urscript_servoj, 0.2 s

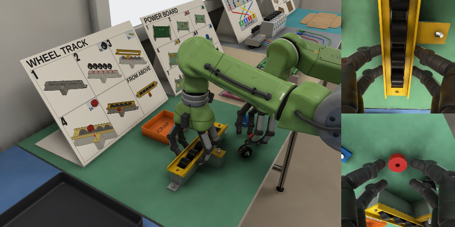R joints 1 -26 37 89 155 106 20, 436 -167 21, 21 15 -97, -58 81 0, 35, tips 18 -26 146, 18 26 147, -18 26 147, -18 -26 147. L joints -23 36 -8 70 139 121 148, 559 -9 47, 0 -1 -100, -97 23 0, 40, tips 18 27 146, 18 -28 146, -18 -28 146, -18 27 146. Torso joints 770. Base. Camera 407 569 528, 29 -80 -52, -94 -34 0
servoj([0.0221, -0.4575, 0.6495, 1.5527, 2.7095, 1.8506, 0.3505]) # right
rq_move(184) # right
set_thumb([0.018, -0.026, 0.146]) # right
set_index([0.018, 0.026, 0.147]) # right
set_middle([-0.018, 0.026, 0.147]) # right
set_ring([-0.018, -0.026, 0.147]) # right
servoj([-0.4031, 0.6352, -0.1393, 1.2202, 2.4224, 2.1188, 2.5831]) # left
rq_move(175) # left
set_thumb([0.018, 0.027, 0.146]) # left
set_index([0.018, -0.028, 0.146]) # left
set_middle([-0.018, -0.028, 0.146]) # left
set_ring([-0.018, 0.027, 0.146]) # left
set_torso([0.770])
set_base([0.000, 0.000, 0.0000])

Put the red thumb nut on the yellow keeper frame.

rq_move(196) # right
set_thumb([0.018, -0.021, 0.146]) # right
set_index([0.018, 0.020, 0.147]) # right
set_middle([-0.018, 0.020, 0.147]) # right
set_ring([-0.018, -0.020, 0.147]) # right
servoj([-0.4026, 0.6342, -0.1398, 1.2202, 2.4257, 2.1160, 2.5841]) # left
rq_move(204) # left
set_thumb([0.018, 0.015, 0.142]) # left
set_index([0.018, -0.011, 0.141]) # left
set_middle([-0.018, -0.011, 0.141]) # left
set_ring([-0.018, 0.011, 0.142]) # left
set_base([0.000, 0.000, -0.0002])
